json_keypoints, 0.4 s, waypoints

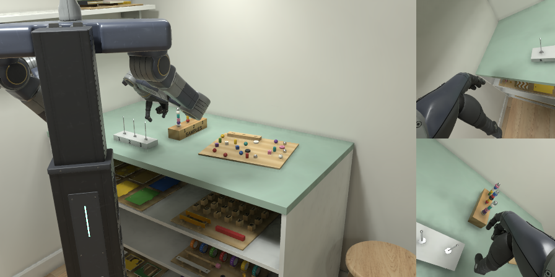R 531 -234 131, 0 0 -100, 62 -78 0, 40, tips 16 9 117, 15 84 120, 6 44 75, -10 40 66, -21 39 59. L 495 182 218, 0 0 -100, -100 0 0, 96, tips 15 12 123, 21 -106 124, 4 -106 125, -13 -107 122, -28 -104 102. Base. Camera -1185 -183 683, 92 -15 -36, -17 -99 -2
{"right": {"points": [530.9, -233.8, 250.7, 512.1, -210.4, 130.7, 549.0, -257.1, 130.6], "thumb": [15.8, 9.3, 117.2], "index": [15.2, 84.1, 119.9], "middle": [6.1, 43.7, 74.8], "ring": [-10.0, 40.1, 65.7], "little": [-21.2, 39.4, 59.2]}, "left": {"points": [495.7, 182.1, 338.2, 437.4, 182.3, 218.3, 553.4, 182.2, 218.0], "thumb": [15.0, 12.0, 123.1], "index": [21.1, -105.7, 124.2], "middle": [4.0, -106.2, 125.3], "ring": [-12.5, -106.9, 121.5], "little": [-28.1, -104.4, 102.2]}, "base": [0.0, 0.0, 0.000]}

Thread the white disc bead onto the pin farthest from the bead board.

{"right": {"points": [510.0, -328.9, 234.2, 498.3, -309.8, 114.0, 520.8, -351.2, 114.5], "thumb": [16.0, 19.4, 106.7], "index": [15.8, 75.4, 109.3], "middle": [6.1, 43.7, 73.3], "ring": [-10.0, 40.0, 65.7], "little": [-20.9, 39.5, 59.2]}, "left": {"points": [495.4, 181.7, 338.3, 437.3, 181.9, 218.3, 553.3, 181.8, 218.2]}, "base": [-0.1, 0.1, 0.000]}
